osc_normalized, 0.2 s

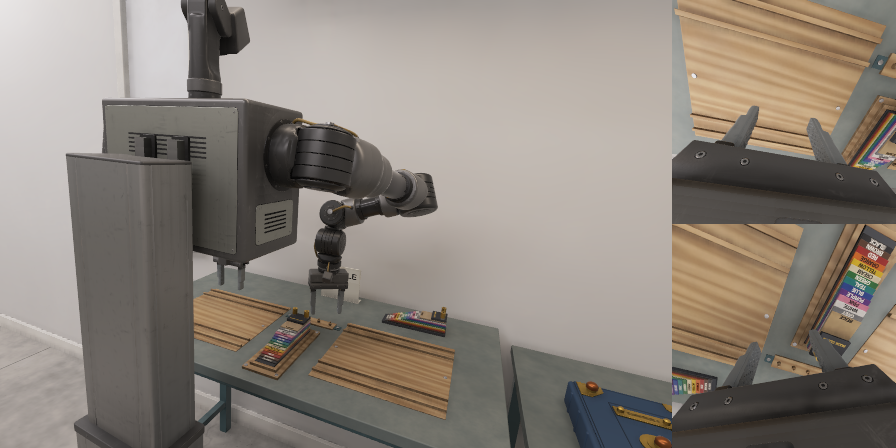R 390 -133 970, 1 0 -100, -60 80 0, 68. L 380 221 973, 0 0 -100, 6 -100 0, 68. Base. Camera -495 -549 1437, 89 41 -21, 43 -90 7

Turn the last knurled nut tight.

[-0.038, -0.205, 0.000, 0.000, 0.000, 0.000, -0.24, 0.000, 0.000, 0.000, 0.000, 0.000, 0.000, -0.24, 0.000, 0.000, 0.000]
